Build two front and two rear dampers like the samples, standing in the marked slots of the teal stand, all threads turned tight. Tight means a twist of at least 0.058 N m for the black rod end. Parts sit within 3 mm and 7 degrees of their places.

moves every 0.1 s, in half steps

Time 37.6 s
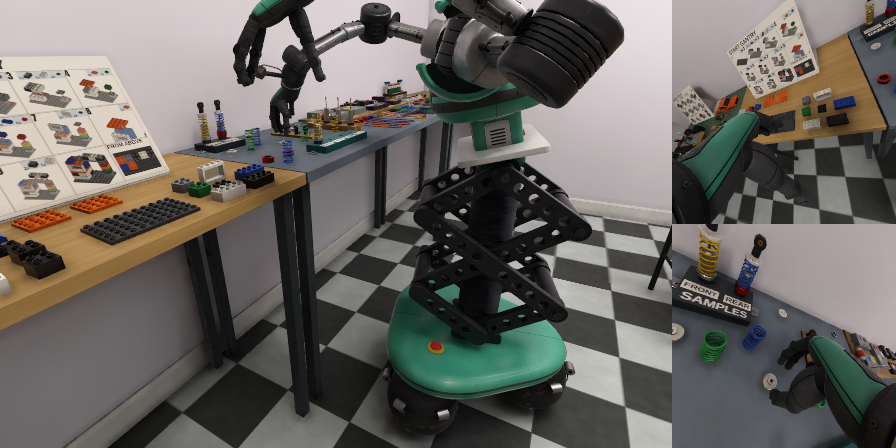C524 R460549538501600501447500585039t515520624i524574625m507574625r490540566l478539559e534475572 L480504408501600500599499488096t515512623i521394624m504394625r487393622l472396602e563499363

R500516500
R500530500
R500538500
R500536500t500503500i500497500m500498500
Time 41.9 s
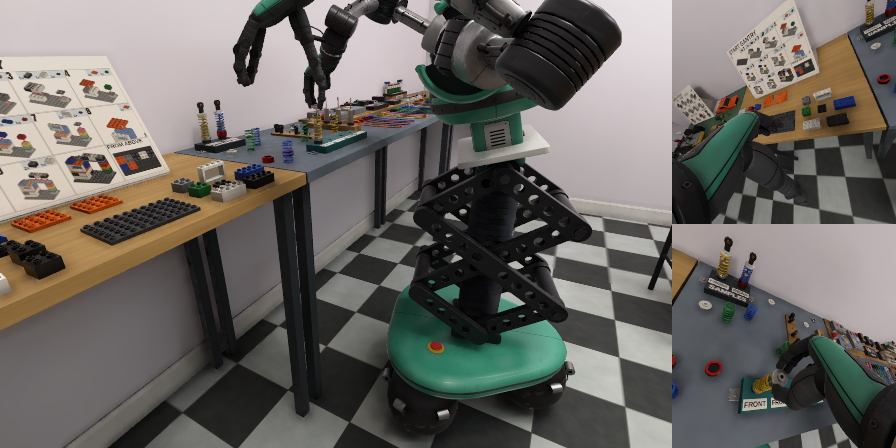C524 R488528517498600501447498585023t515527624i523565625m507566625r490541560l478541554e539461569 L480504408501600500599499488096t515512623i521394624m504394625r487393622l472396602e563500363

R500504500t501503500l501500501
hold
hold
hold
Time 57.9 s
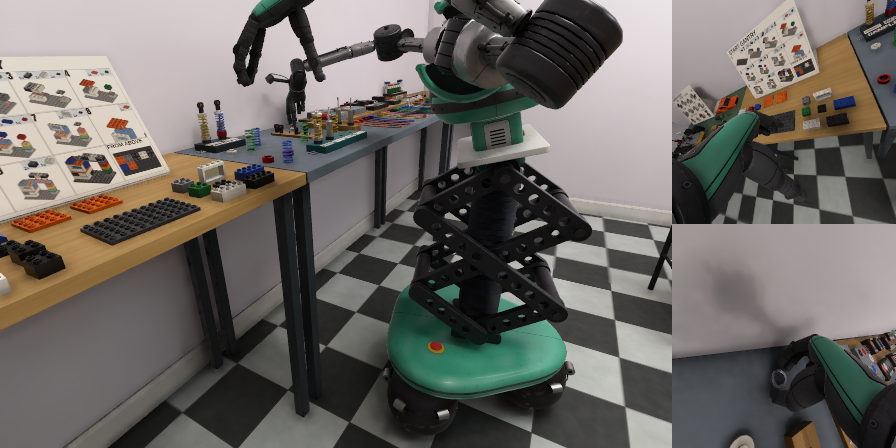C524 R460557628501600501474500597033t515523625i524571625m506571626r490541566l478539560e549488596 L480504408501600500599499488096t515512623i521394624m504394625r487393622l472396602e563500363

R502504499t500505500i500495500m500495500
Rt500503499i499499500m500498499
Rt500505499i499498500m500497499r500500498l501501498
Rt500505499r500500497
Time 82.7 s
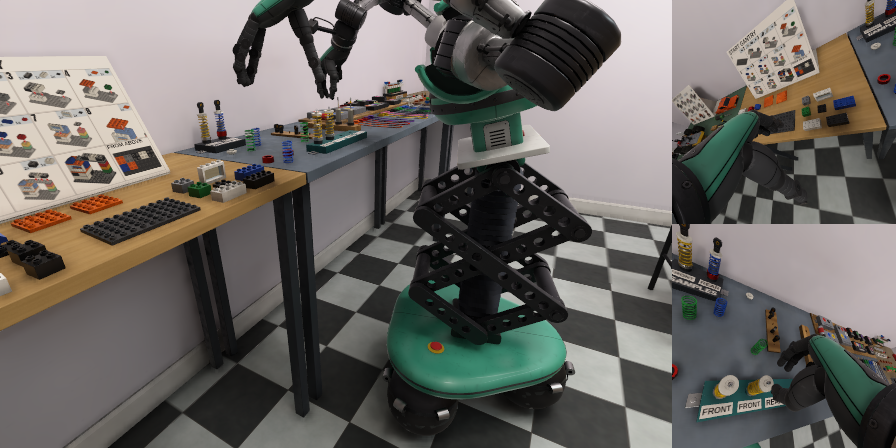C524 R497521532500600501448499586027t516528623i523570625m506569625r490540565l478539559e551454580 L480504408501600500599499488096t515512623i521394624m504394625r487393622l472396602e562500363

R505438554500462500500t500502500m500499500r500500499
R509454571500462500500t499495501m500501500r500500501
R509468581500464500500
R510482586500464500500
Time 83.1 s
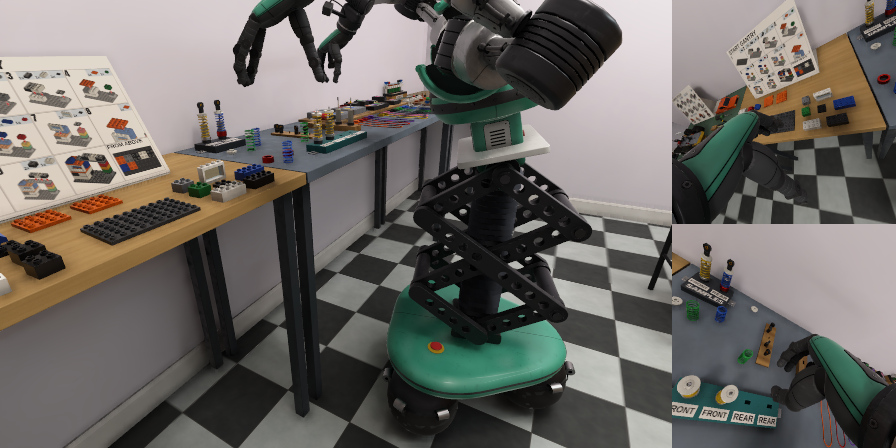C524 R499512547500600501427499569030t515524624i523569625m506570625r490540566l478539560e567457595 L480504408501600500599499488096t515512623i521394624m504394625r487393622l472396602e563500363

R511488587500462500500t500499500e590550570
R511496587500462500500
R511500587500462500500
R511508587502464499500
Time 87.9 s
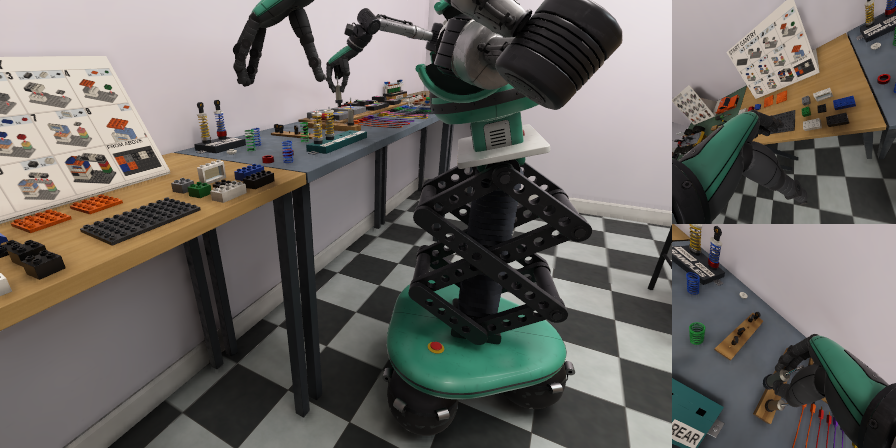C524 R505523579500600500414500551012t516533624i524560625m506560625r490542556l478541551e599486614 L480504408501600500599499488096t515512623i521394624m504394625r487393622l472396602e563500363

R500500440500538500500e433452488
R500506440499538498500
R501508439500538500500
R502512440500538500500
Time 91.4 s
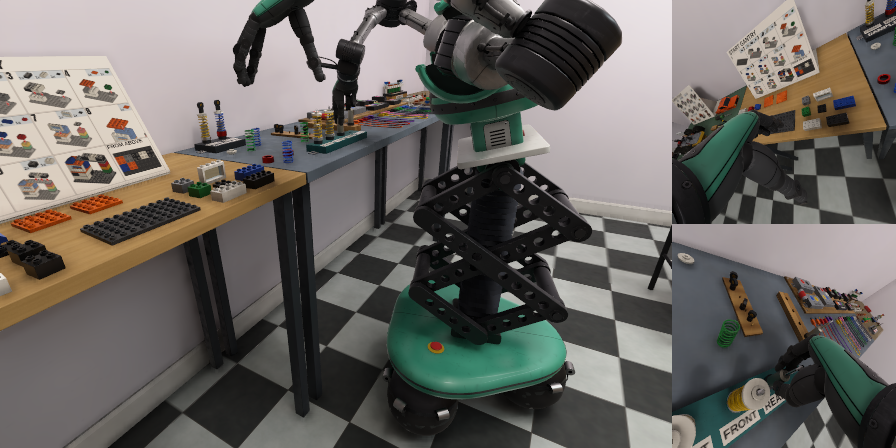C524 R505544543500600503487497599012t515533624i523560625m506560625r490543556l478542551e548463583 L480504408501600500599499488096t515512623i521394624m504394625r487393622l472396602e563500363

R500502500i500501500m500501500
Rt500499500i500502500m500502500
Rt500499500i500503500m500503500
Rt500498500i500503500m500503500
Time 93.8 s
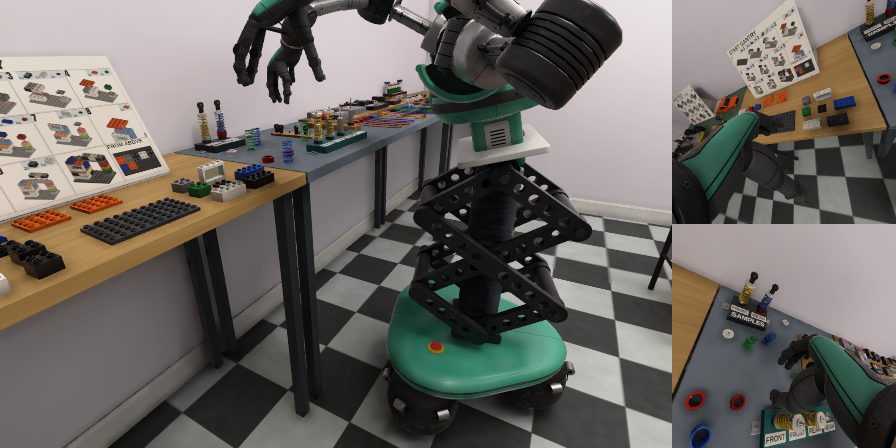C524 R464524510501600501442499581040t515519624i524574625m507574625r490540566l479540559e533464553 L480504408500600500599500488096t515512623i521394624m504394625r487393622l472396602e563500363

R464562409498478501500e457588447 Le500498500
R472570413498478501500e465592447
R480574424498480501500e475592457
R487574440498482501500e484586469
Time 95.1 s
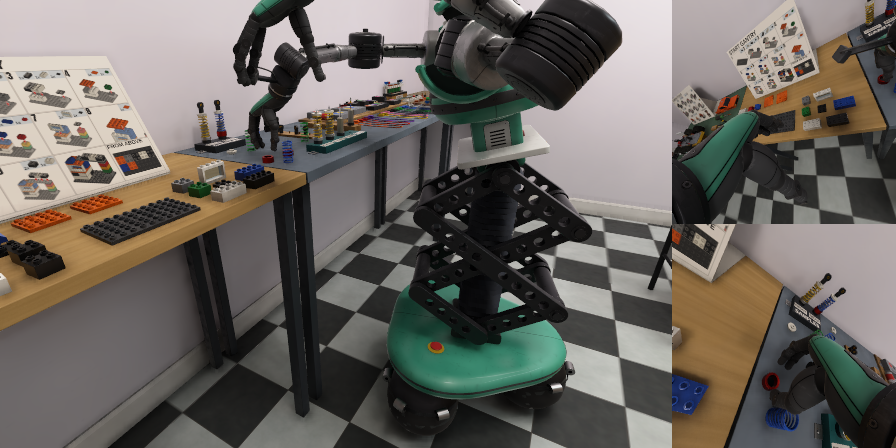C524 R456550486500600501425500566040t515519624i524574625m507574625r490540566l479540559e524495540 L480504408501600500599500488096t515512623i521394624m504394625r487393622l472396602e563500363

R502534499
R500532500t500503500i500497500m500497500
R500522500t500505500i500495500m500495500
R500512500i500495500m500495500
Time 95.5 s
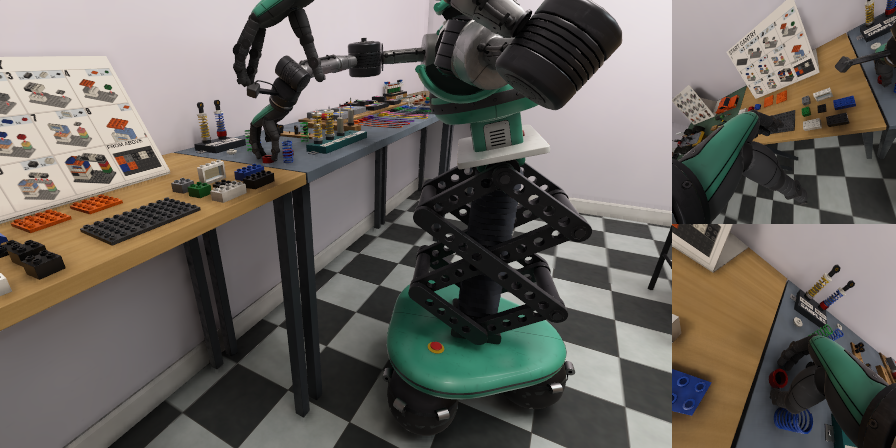C524 R456556486501600501425500566035t515522624i524572625m507572625r490540566l479540559e524500540 L480504408501600500599499488096t515512623i521394624m504394625r487393622l472396602e563500363

Rt500504500i500495500m500495500
R500500500t500503500i500495500m500496500
Rt500503500
Rt500501500i500499500
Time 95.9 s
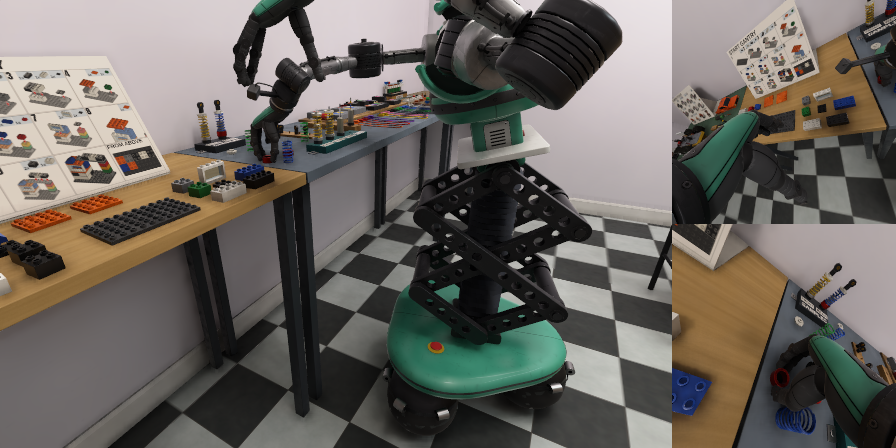C524 R456556486500600501425500566026t515525624i524566626m507567626r490540566l479540559e524500540 L480504408501600500599499488096t515512623i521394624m504394625r487393622l472396602e563500363

Rt501505499i500498499m500497499r500500498l500500499
Rr500500497l500500497
Rt500506499i500497500m500496499
Rr500500497l500500498
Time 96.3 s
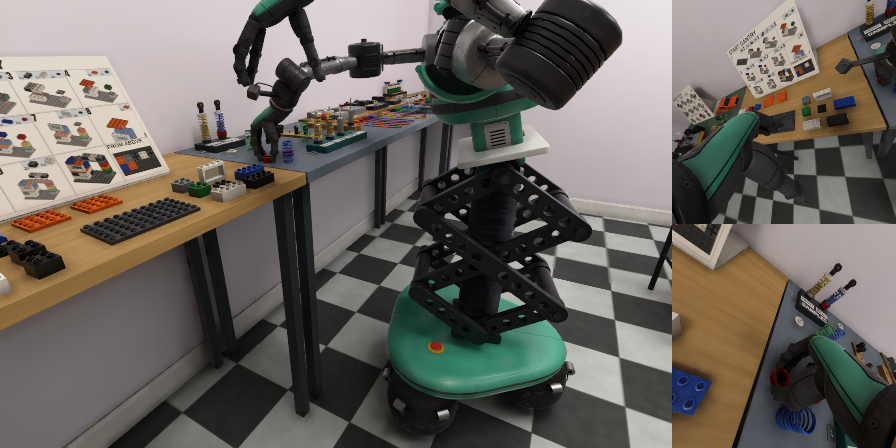C524 R456556486500600501425500566024t515526624i524565625m507566625r490540563l479540556e524500540 L480504408501600500599499488096t515512623i521394624m504394625r487393622l472396602e563500363

Rr500500497l500500498
Ri499498499l500501498
R502496499
R502484499t500505499r500501499
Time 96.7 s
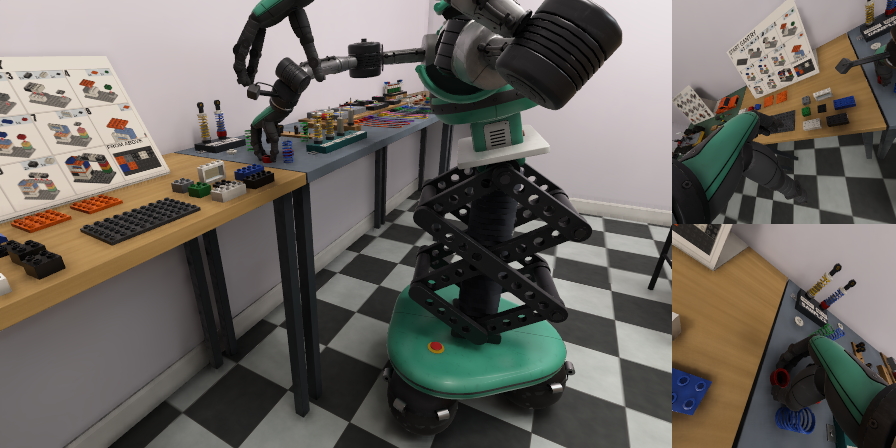C524 R456556486500600501425500566024t515526624i523565625m507566626r490540560l478541554e524500540 L480504408501600500599499488096t515512623i521394624m504394625r487393622l472396602e563500363

R500464500
R504438505500504500500
R510418513499506498500
R526410531499506498500e503452540
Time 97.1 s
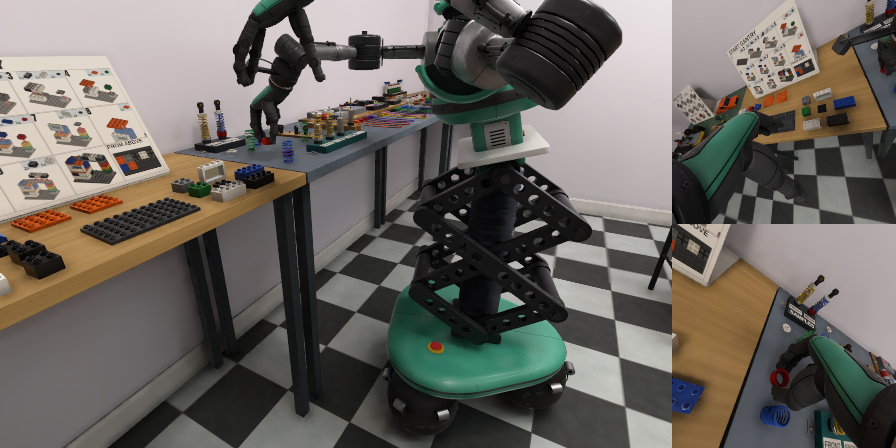C524 R457545487501600500426500567024t515526624i523565625m507566626r490541560l478541554e524495541 L480504408501600500599499488096t515512623i521394624m504394625r487393622l472396602e563500363

R542414549500506500500e507438562
R554424565500508500500e515428576
R561438574500508500500e526422583
R568450579502506499500e536424588
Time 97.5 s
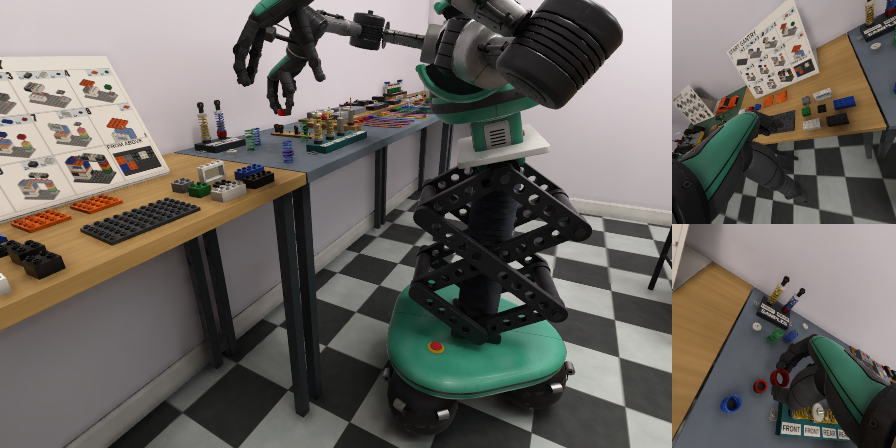C524 R469528501499600500430500571024t515526624i523565625m507566626r490541560l478541554e527481556 L480504408501600500599499488096t515512623i521394624m504394625r487393622l472396602e563500363

R571460584500506497500e544430585
R572468586500508497500e556434583
R574474587500508497500e560444580
R574482587500508497500e566454578
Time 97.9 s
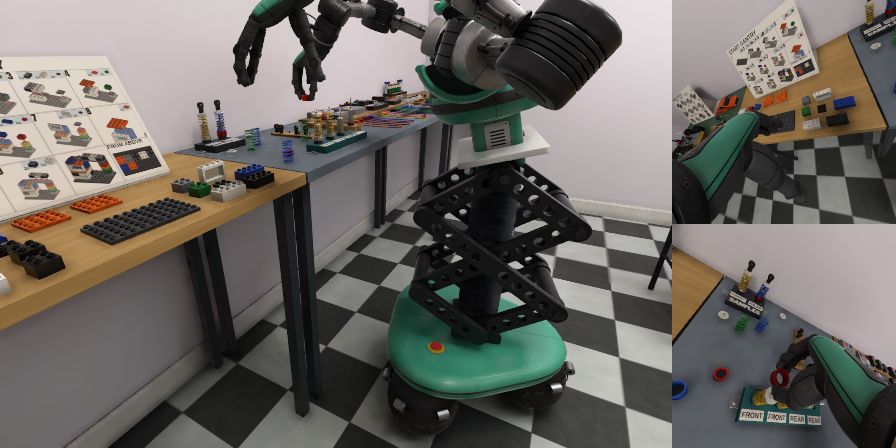C524 R482522517500600500433500574024t515526624i523565625m507566626r490541560l478541554e538468574 L480504408501600500599499488096t515512623i521394624m504394625r487393622l472396602e563500363

R575486589500506497500e574462577
R576496588500506497500e575482579
R574502587500508497500e574500577
R562514576
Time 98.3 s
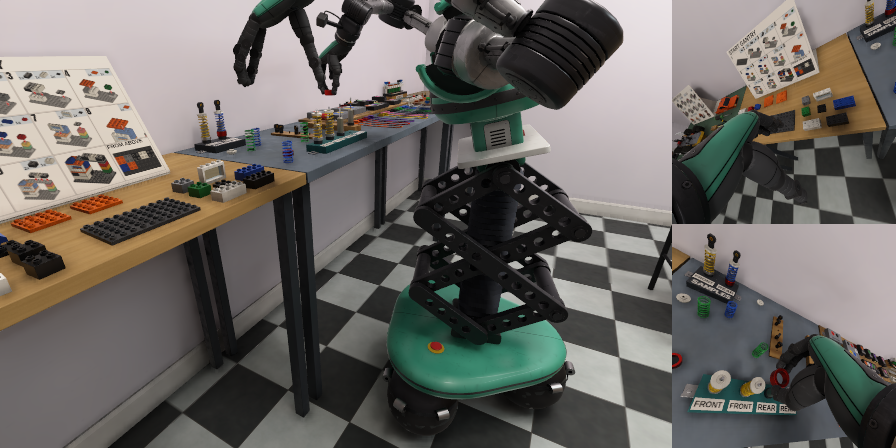C524 R499520537500600500437500578024t515526624i523565625m507566626r490541560l478541554e554464590 L480504408501600500599499488096t515512623i521394624m504394625r487393622l472396602e563500363

R549522558502506499500
R532526536
R516524518
R505514506
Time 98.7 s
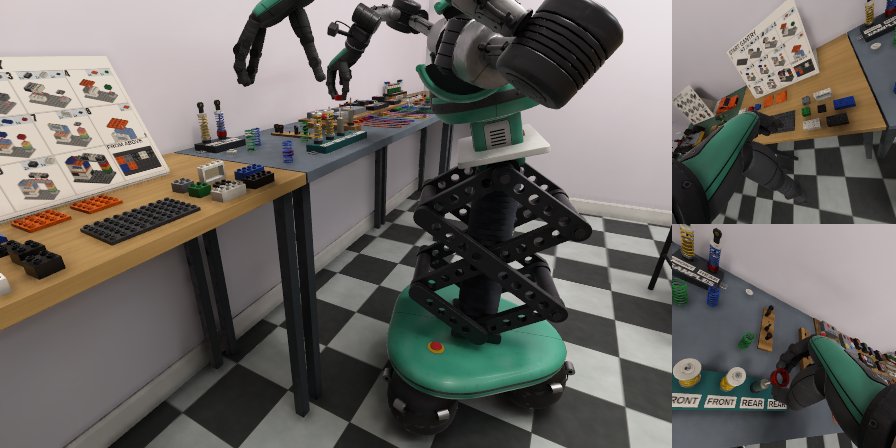C524 R505525543500600500439500579024t515526624i523565625m507566626r490541560l478541554e561467598 L480504408501600500599499488096t515512623i521394624m504394625r487393622l472396602e563500363

hold
hold
R500504500502500499500
R501508502503500498500
R501522502
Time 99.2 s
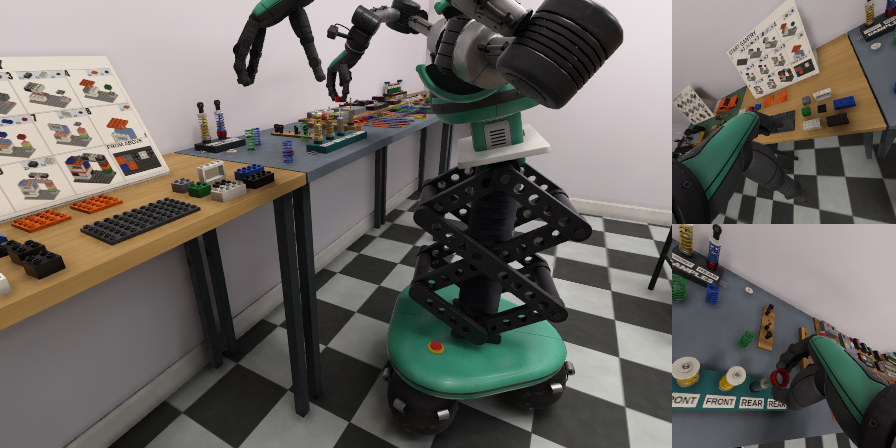C524 R505526543501600501439500579024t515526624i523565625m507566626r490541560l478541554e560467598 L480504408501600500599499488096t515512623i521394624m504394625r487393622l472396602e563500363

R500534500
R500544500
R500546500
R500542500e489510496
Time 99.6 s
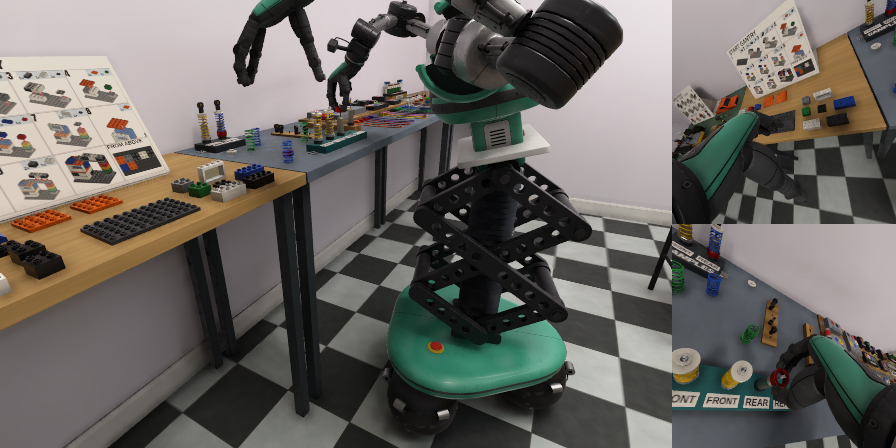C524 R505535544502600502439500579024t515526624i523565625m507566626r490541560l478541554e558471598 L480504408501600500599499488096t515512623i521394624m504394625r487393622l472396602e563500363

R500534500
R500530500
R502534499
R502536499
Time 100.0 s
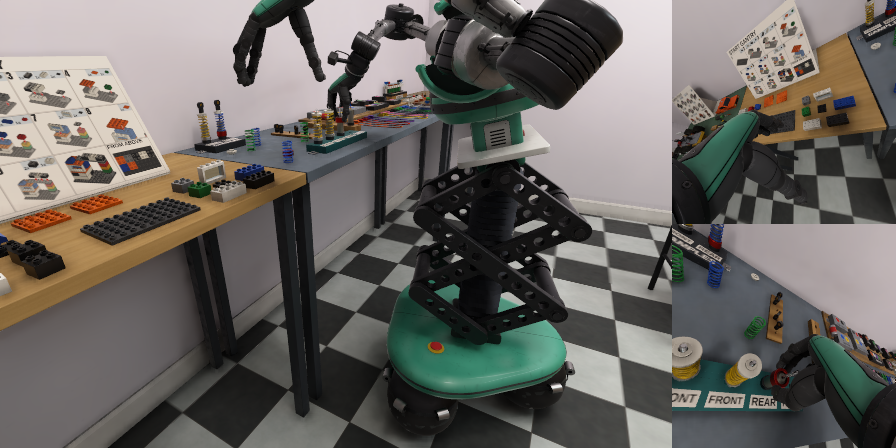C524 R505542543502600502439500579024t515526624i523565625m507566626r490541560l478541554e556473597 L480504408501600500599499488096t515512623i521394624m504394625r487393622l472396602e563500363

R500534500
R500526500
R501518502t500504499i500499500r500501499l500500499
R501508502t500501500m500499500r500500499l500500499
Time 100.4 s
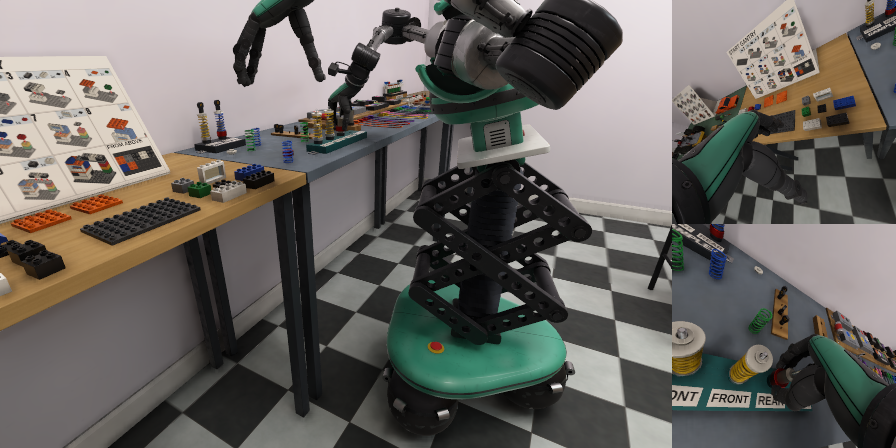C524 R505548543502600502438500579024t515526624i523565625m507566626r490541560l478541554e554476597 L480504408501600500599499488096t515512623i521394624m504394625r487393622l472396602e563500363

R500504500t500499500i500501500m500501500r500499500l500500501
Rt500499500i500501500m500502500r500499501l500500501
Rt500498500i500502500m500502500
Rt500498500i500503500m500503500
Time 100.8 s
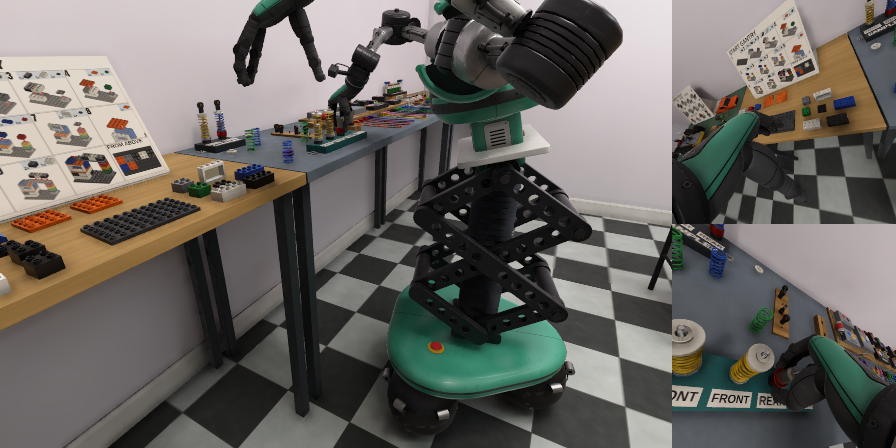C524 R505549543502600502439500579028t515524624i523566625m507568626r490540560l478541555e554476597 L480504408501600500599499488096t515512623i521394624m504394625r487393622l472396602e563500363

Rt500494500i500507500m500507500r500500501
Rt500496500r500500502l501499502
Ri500505500l501498503
Rr500500502
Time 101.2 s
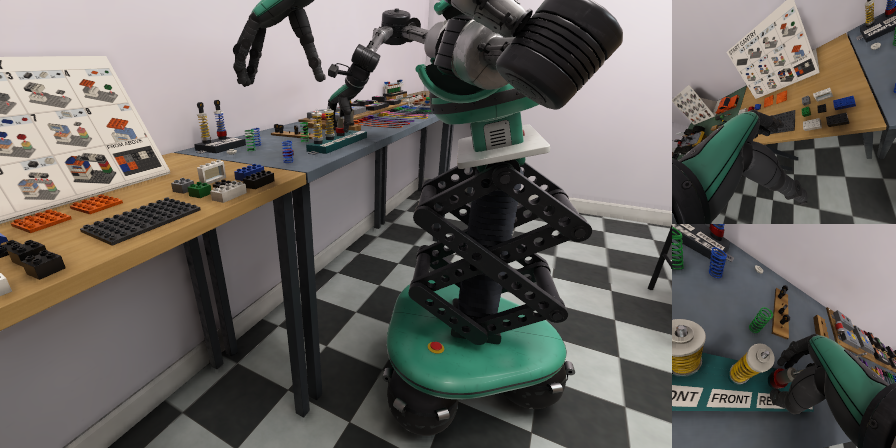C524 R505549543502600502439500579039t515520624i523573625m507574626r490540562l479540556e554476597 L480504408501600500599499488096t515512623i521394624m504394625r487393622l472396602e563500363

R501492502t500501500i501500500m499499500r500500502l500499502
R501478502i500499500r500500502l500500502
R500458497r500500502e510480500
R497436492500498500500r500500502e512468496
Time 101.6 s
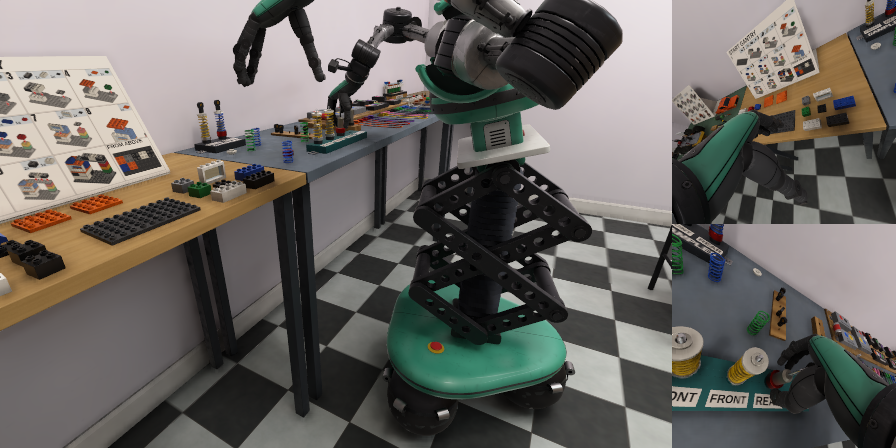C524 R505544543502600501439500579038t515521624i524573625m506574626r490540564l479539559e555474597 L480504408501600500599499488096t515512623i521394624m504394625r487393622l472396602e563500363

R489424478e503462488
R476420458500496500500e483462468
R463430438e460468447
R452444421500496500500e448470431
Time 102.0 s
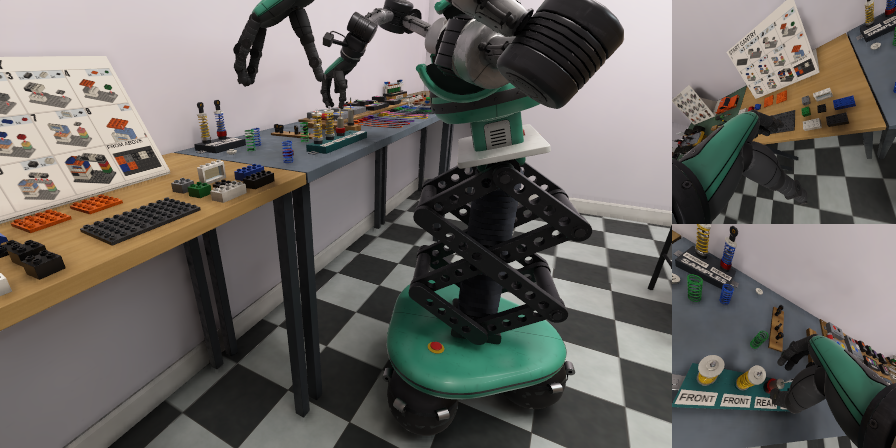C524 R501529536502600502437500578037t515521624i523573625m506573626r490540565l479539559e552467591 L480504408501600500599499488096t515512623i521394624m504394625r487393622l472396602e563500363

R449462413e442478421
R447474410498496501500e444486417
R447486407e447496417
R446496405498496501500e451502412
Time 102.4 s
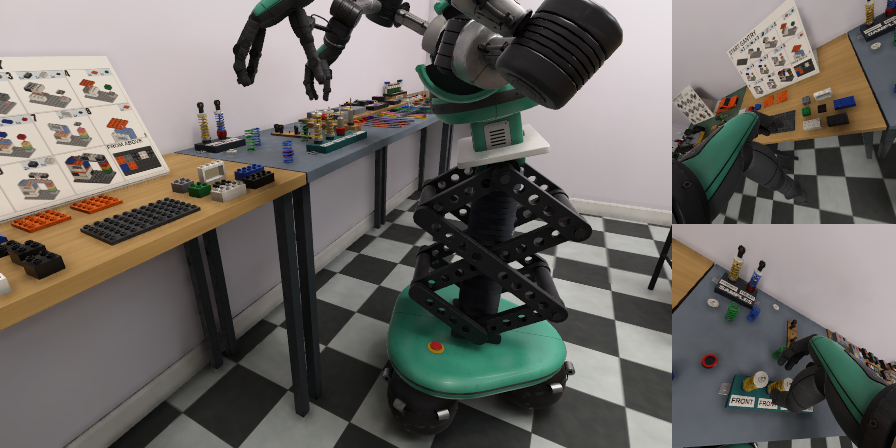C524 R489523517502600502435500576037t515521624i523573625m506573626r490540565l479539559e540463574 L480504408501600500599500488096t515512623i521394624m504394625r487393622l472396602e563500363

R444506407498496501500e457506410
R444516407498496501500
R447526410e460536410
R449538413500496503500e458564419 Le500500500
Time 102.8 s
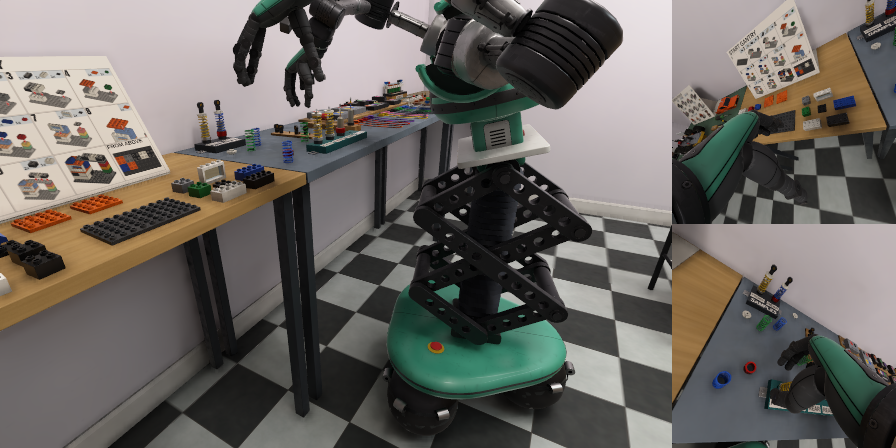C524 R479525500502600501433501575037t515521624i523573625m506573626r490540565l479539559e531467554 L480504408501600500599499488096t515512623i521394624m504394625r487393622l472396602e563500363

R454548427e466574433
R466558445497498502500e476562445
R477554467497498502500e484556469
R488544484500498503500e490546487
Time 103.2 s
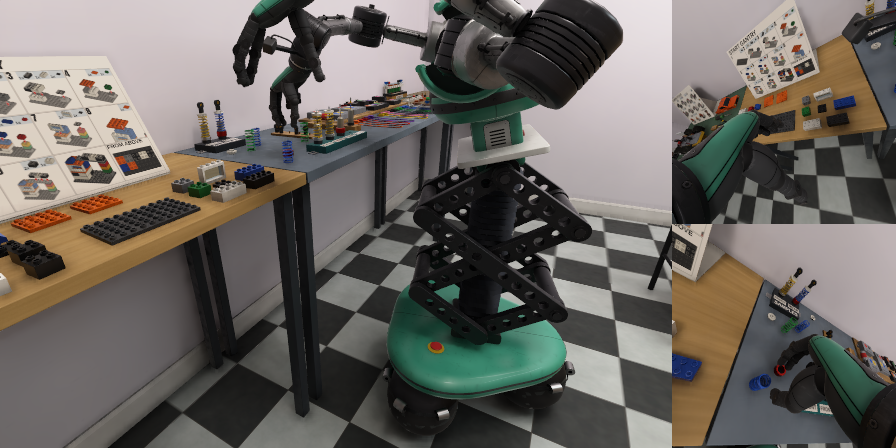C524 R470536485502600500432501573037t515521624i523573625m506573626r490540566l479539559e525481542 L480504408501600500599499488096t515512623i521394624m504394625r487393622l472396602e563500363

R496528495
R500514500
hold
hold
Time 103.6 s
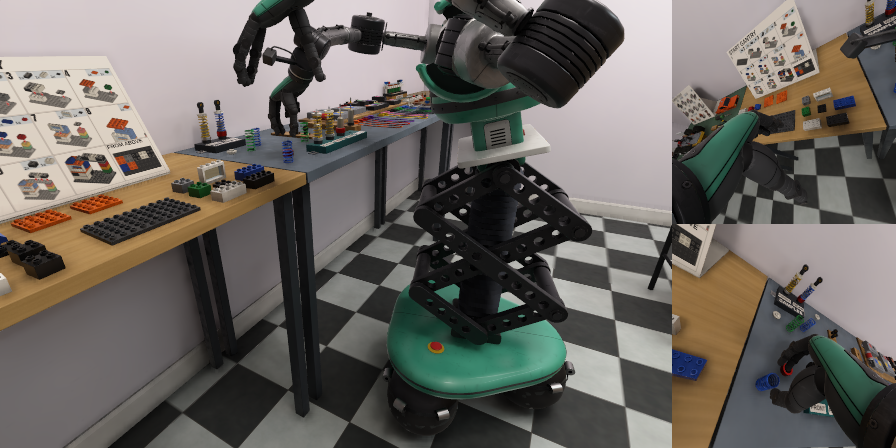C524 R470540484501600501432500573037t515521624i523573625m506573626r490540566l479539559e525484542 L480504408501600500599499488096t515512623i521394624m504394625r487393622l472396602e563499363

hold
R500514500
R500530500e496526501
R500538500e495540504
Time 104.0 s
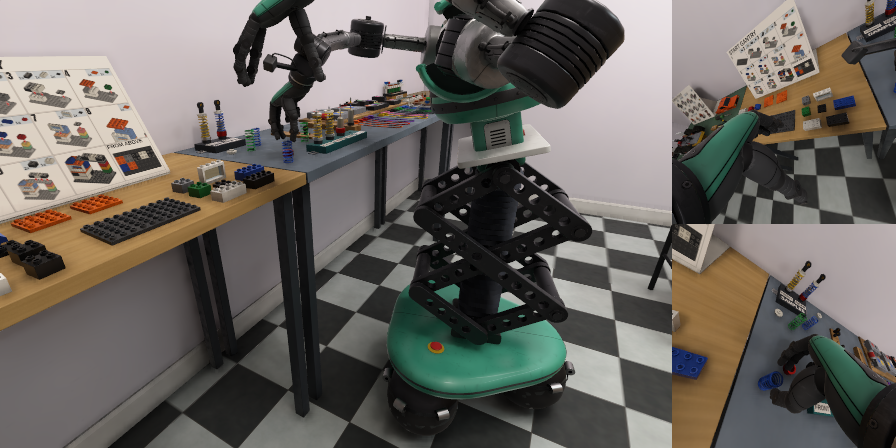C524 R470544484501600501432500573037t515521624i523573625m506573626r490540566l479539559e524486542 L480504408501600500599499488096t515512623i521394624m504394625r487393622l472396602e563499363

R500534500t500503500i500497500m500496500
R500524500t500508500i500492500m500494500
R503514500t500505500i500495500m500494499
Rt500504500i500495500m500494500
